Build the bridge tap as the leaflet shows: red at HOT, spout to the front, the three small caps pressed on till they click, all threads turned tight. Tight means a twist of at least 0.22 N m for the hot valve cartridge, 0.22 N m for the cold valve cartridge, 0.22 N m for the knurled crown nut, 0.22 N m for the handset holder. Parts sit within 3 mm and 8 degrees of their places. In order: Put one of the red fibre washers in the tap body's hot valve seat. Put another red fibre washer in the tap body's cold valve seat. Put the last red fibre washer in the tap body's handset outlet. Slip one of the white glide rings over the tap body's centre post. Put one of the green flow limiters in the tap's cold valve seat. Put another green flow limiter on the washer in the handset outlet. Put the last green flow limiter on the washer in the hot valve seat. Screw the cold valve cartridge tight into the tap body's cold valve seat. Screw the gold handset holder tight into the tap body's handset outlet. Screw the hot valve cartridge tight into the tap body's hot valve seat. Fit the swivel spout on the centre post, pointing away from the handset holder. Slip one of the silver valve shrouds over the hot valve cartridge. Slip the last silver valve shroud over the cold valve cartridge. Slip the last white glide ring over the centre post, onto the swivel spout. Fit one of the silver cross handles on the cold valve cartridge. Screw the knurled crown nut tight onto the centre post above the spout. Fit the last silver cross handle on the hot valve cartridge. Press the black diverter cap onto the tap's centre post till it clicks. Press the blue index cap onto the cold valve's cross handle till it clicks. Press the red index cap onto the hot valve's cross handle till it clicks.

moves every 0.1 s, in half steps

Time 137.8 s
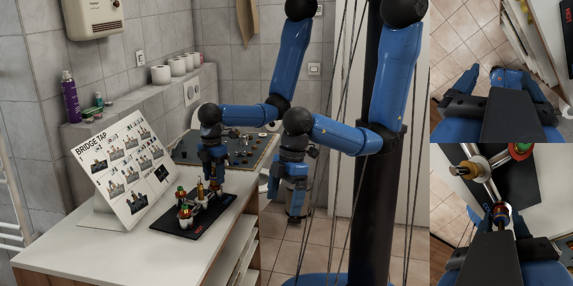C521 R495649546500600500420501560045e556602596 L541637478482598492457500590094e619607515

R500500502500390500500
R502500500500392500500
R502500500500392502500
R500498500500392502500
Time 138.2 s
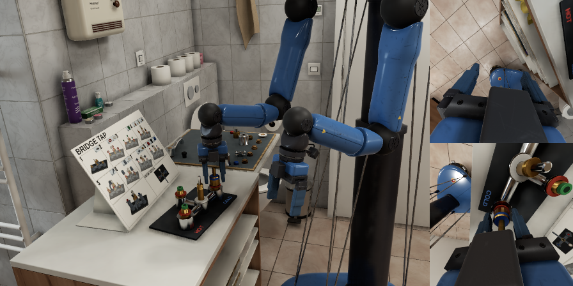C521 R495649546500600500402500482045e556602596 L541637478482598492457500590094e619607515

R500498500500392500500
R500500500500390500500
R500500500500390500500
R500500500500392500500
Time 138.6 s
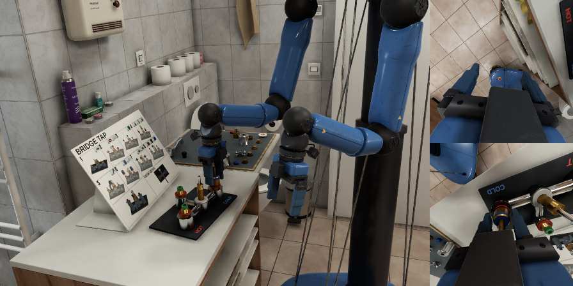C521 R495649546500600500447500415045e556602596 L541637478482598492457500590094e619607515

R500498500500392500500
R500498500500398500500
R500500500500438500500
R500500500500478500500
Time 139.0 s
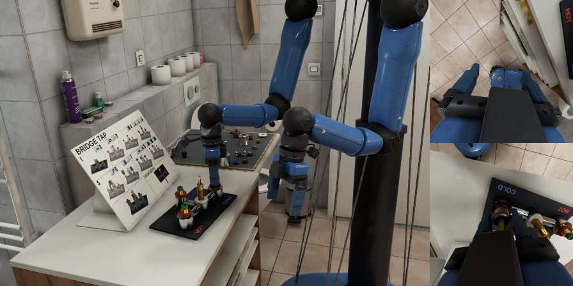C521 R495649546500600500503500400045e556602596 L541637478482598492457500590094e619607515

hold
R500500500500500500476
hold
hold
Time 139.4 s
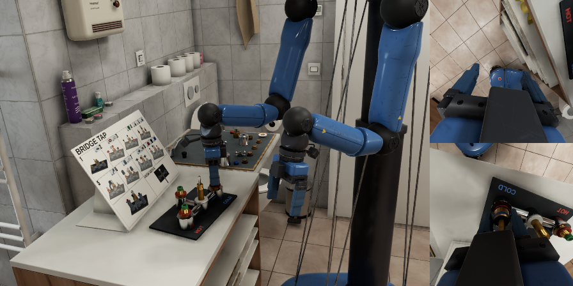C521 R495649546500600500504500400034e556602596 L541637478482598492457500590094e619607515

hold
hold
hold
R502498502500508500500
R502498502500548500500
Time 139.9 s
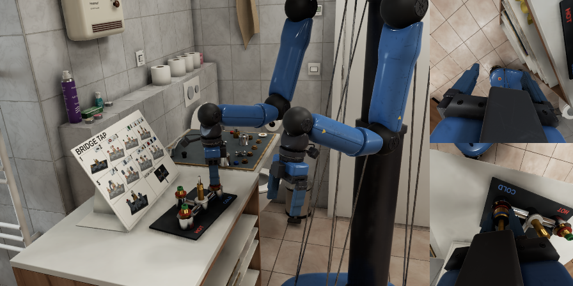C521 R495649546500600500501500400033e556602596 L541637478482598492457500590094e619607515

R502498500500588500500
R502498500500604500500
R502498500500608500500
R500498500500610500500
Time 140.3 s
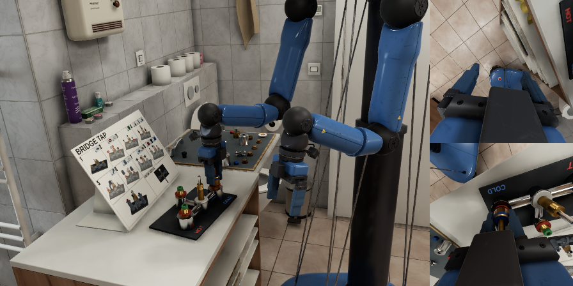C521 R495649546500600500434500425033e556602596 L541637478482598492457500590094e619607515

R500498500500610500500
R500498500500608500500
R500498500500608500500
R500498500500610500500
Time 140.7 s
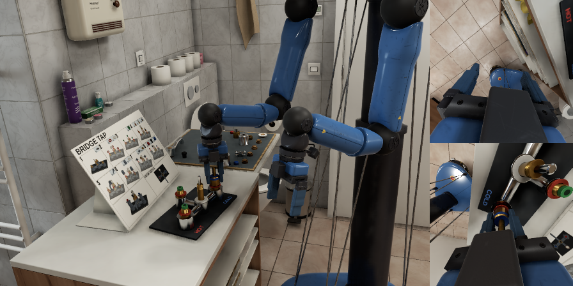C521 R495649546500600500400500498033e556602596 L541637478482598492457500590094e619607515

R500498500500610500500
R500498500500608500500
R500498500500608500500
R500498500500610500500
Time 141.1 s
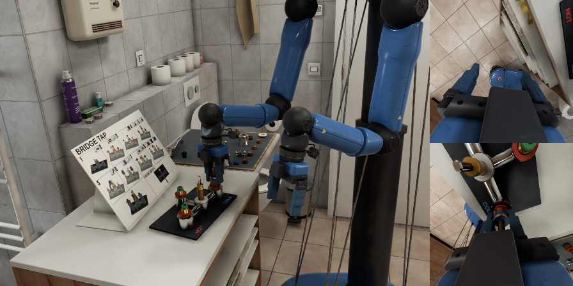C521 R495649546500600500431500572033e557602596 L541637478482598492457500590094e619607515

R498498500500610500500
R498498500500608500500
R498498500500608500500
R498496500500610500500
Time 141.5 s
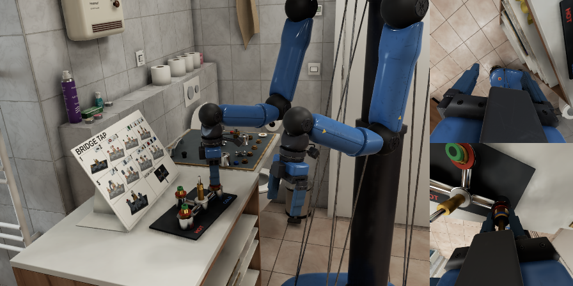C521 R495649546500600500507500600033e557602596 L541637478482598492457500590094e619607515

R498496500500610500500
R498496502500608500500
R498496502500608500500
R498496502500610500500
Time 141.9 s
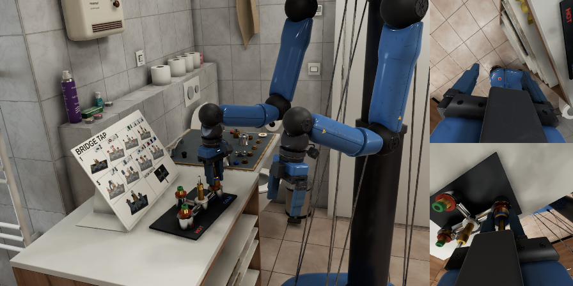C521 R495649546500600500578500562033e557602596 L541637478482598492457500590094e619607515

R498496502500610500500
R498496502500608500500
R500496502500602500500
R500496502500564500500
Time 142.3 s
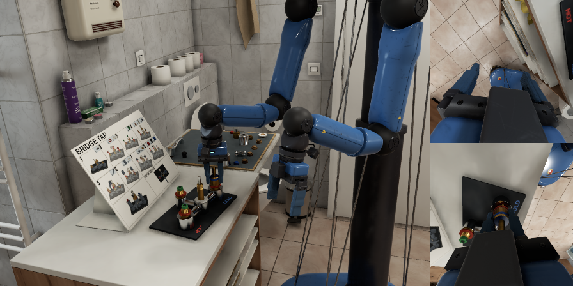C521 R495649546500600500599500486033e556602596 L541637478482598492457500590094e619607515

R500496502500522500500
hold
hold
R500496502500500500513
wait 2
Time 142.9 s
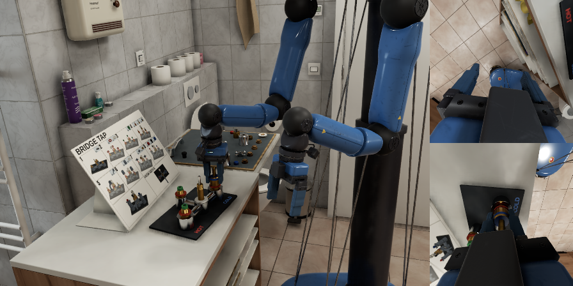C521 R495649546500600500597500476033e556602596 L541637478482598492457500590094e619607515

hold
hold
hold
R500500500500474500500
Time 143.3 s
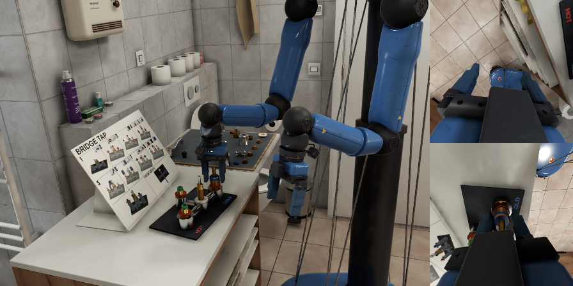C521 R495649546500600500597500476046e556602596 L541637478482598492457500590094e619607515

R500500500500430500500
R500500500500400500500
R502500500500392500500
R502500502500392500500
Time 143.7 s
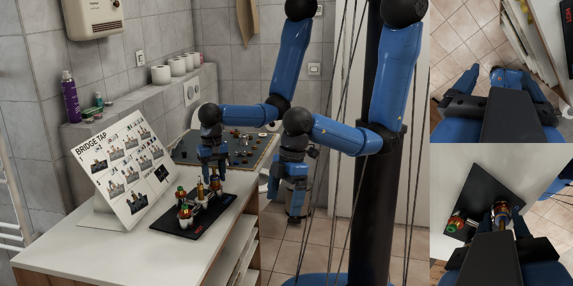C521 R495649546500600500591500541046e556602596 L541637478482598492457500590094e619607515

R500500502500392500500
R500498500500392500500
R500498500500390500500
R500500500500390500500
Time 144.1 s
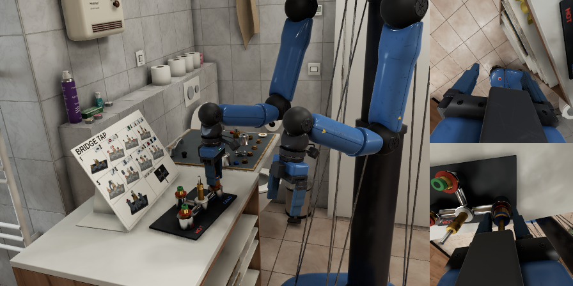C521 R495649546500600500531500595046e556602596 L541637478482598492457500590094e619607515

R500500500500392500500
R500500500502392500500
R500500500502392500500
R502500500500392500500
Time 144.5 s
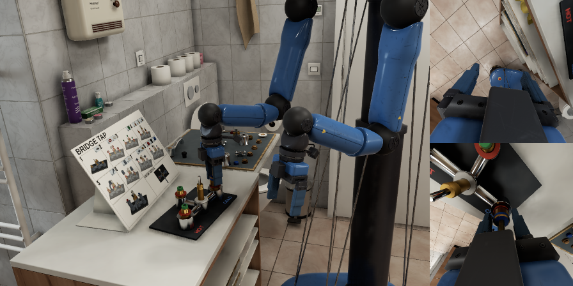C521 R495649546500600500452500587046e556602596 L541637478482598492457500590094e619607515

R500498500500390500500
R500498500500390500500
R500498500500392500500
R500500500500392500500
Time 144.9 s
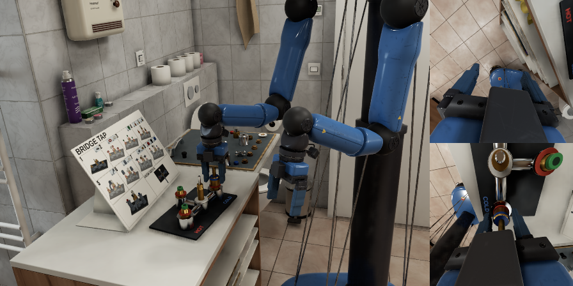C521 R495649546500600500403500523046e556602596 L541637478482598492457500590094e619607515

R500500500500392500500
R500500500500392500500
R500500502500390500500
R500498502500390500500
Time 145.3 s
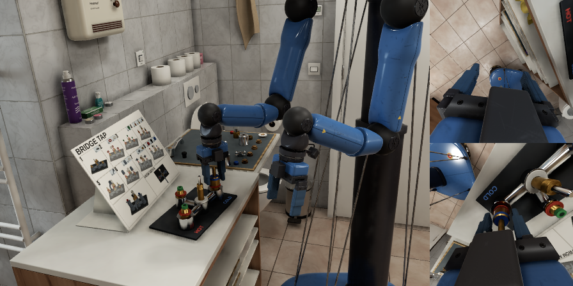C521 R495649546500600500417500444046e556602596 L541637478482598492457500590094e619607515

R502498500500392500500
R500500500500392500500
R500500500500392500500
R500500500500416500500
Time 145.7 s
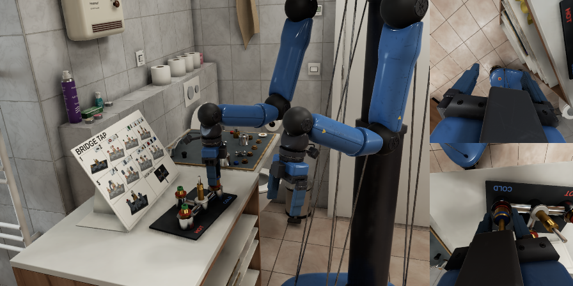C521 R495649546500600500486500401046e556602596 L541637478482598492457500590094e619607515

R500498500500460500500
hold
hold
R502500500500500500476
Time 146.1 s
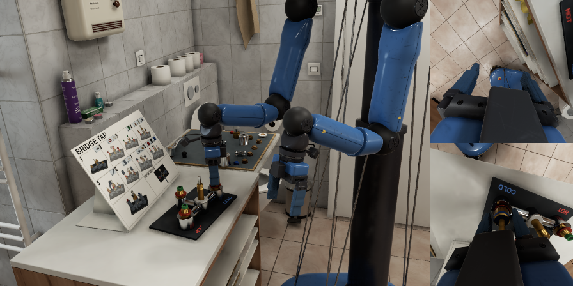C521 R495649546500600500503500400046e556602596 L541637478482598492457500590094e619607515

hold
R500500500
hold
hold
hold
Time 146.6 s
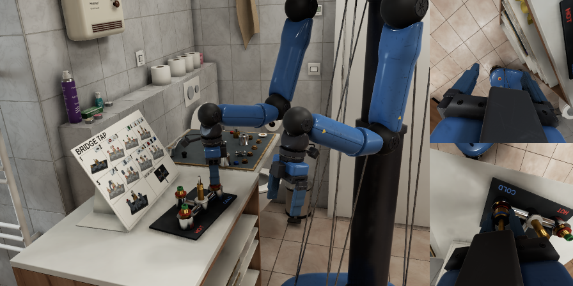C521 R495649546501600500504500400033e556602596 L541637478482598492457500590094e619607515

R500500500500526500500
R500500500500570500500
R500500500500598500500
R500500500500606500500
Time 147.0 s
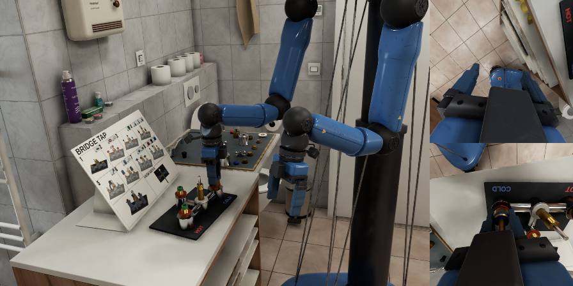C521 R495649546501600500460500408033e556602596 L541637478482598492457500590094e619607515

R500500500500608500500
R500500502500610500500
R500500502500610500500
R500498500500610500500
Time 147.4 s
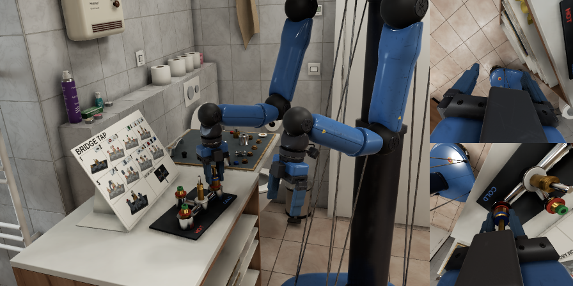C521 R495649546500600500405500468033e556602596 L541637478482598492457500590094e619607515

R500498500502608500500
R500498500502608500500
R500498500500610500500
R500498500500610500500
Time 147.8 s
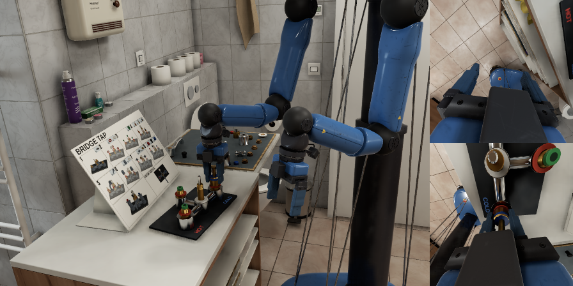C521 R495649546500600500412500548033e556602596 L541637478482598492457500590094e619607515

R500498502500608500500
R500498502500608500500
R500498500500610500500
R500498500500610500500
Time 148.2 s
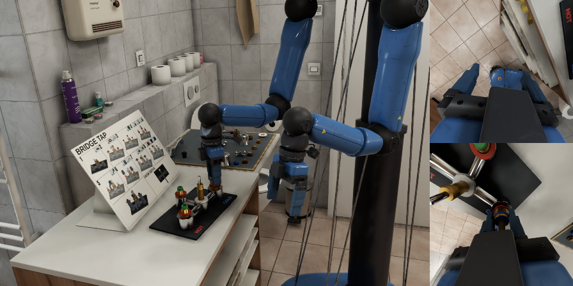C521 R495649546500600500476500597033e556602596 L541637478482598492457500590094e619607515

R500498500500608500500
R500498500500608500500
R500498500500608500500
R500498502500610500500
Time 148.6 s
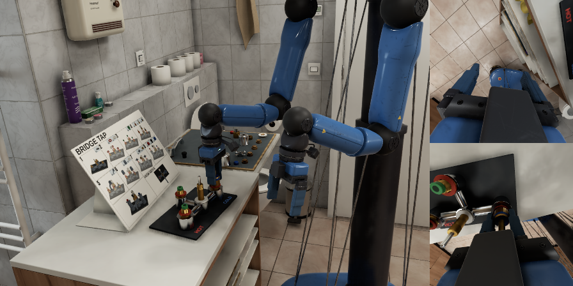C521 R495649546500600500555500583033e556602596 L541637478482598492457500590094e619607515

R500498502500610500500
R500498500500610500500
R500498500500610500500
R500498500500610500500
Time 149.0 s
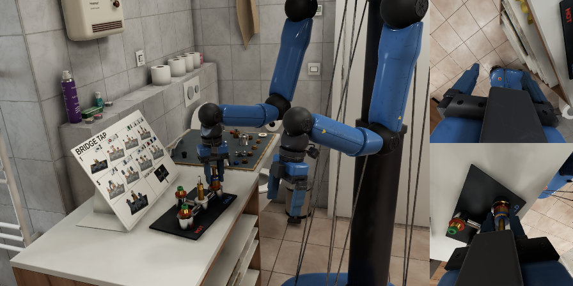C521 R495649546500600500599500516034e556602596 L541637478482598492457500590094e619607515

R500498500500588500500
R500498500500542500500
hold
R500500500500504500500
hold
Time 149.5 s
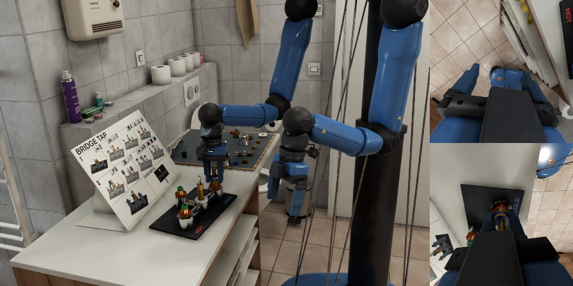C521 R495649546500600500598500478033e556602596 L541637478482598492457500590094e619607515

hold
R500500500500504500514
hold
hold
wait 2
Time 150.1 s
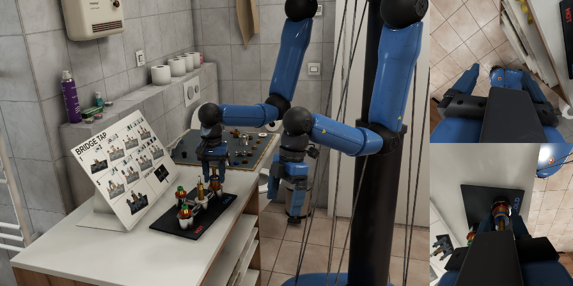C521 R495649546500600500597500477047e556602596 L541637478482598492457500590094e619607515

hold
R500498500500500500500
hold
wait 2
R500486500
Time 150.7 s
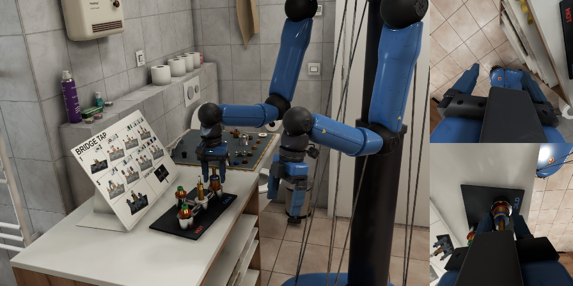C521 R495649546500600500597500477047e556602596 L541637478482598492457500590094e619607515

R500468500
R500446500498500502500
R498432504496500504500
R493442517491494513500
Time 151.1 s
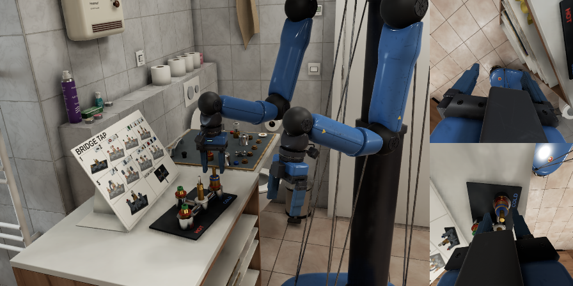C521 R495638546498600498597501477047e555602595 L541637478482598492457500590094e619607515

R487460533486488519500
R485476554490482519500
R482488572497476516500
R480500588503470512500
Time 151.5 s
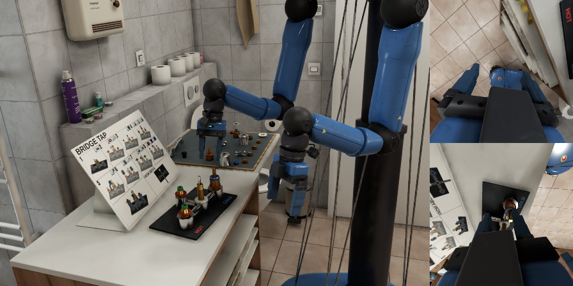C521 R491632557485598490599514490047e561605603 L541637478482598492457500590094e619607515

R479506600509468507500
R479510604512466505500
R483510606512466505500
R487508606512466505500
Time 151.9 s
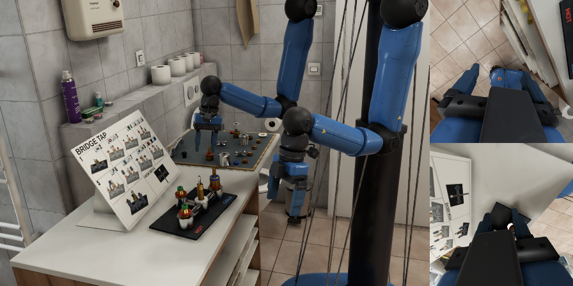C521 R487633580483598493597518516047e566606611 L541637478482598492457500590094e619607515

R491508605512466503500
R493508605512466501500
R497510603514466499500
R501510600514466497500
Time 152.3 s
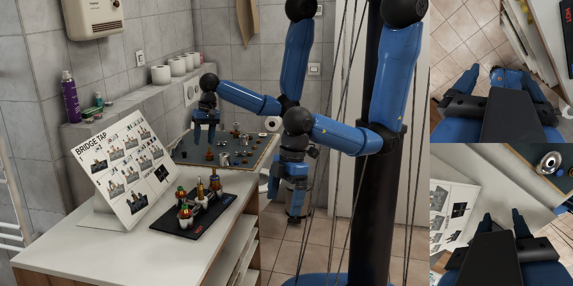C521 R486635603483599497589517542047e569607615 L541637478482598492457500590094e619607515

R505508600513466493500
R509508602511466493500
R511510603510466497500
R515510603510466499500
